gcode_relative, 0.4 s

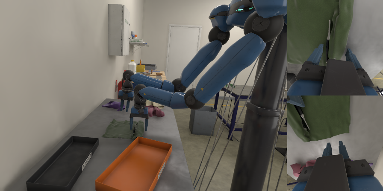R 612 -234 83, 9 0 -100, 100 -3 9, 26. L 503 -93 23, 0 0 -100, -100 2 0, 76. Base. Camera 442 892 469, 4 -97 -24, -100 -6 5

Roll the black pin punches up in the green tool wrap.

T2 G91 G1 X0.0 Y-0.3 Z-5.9
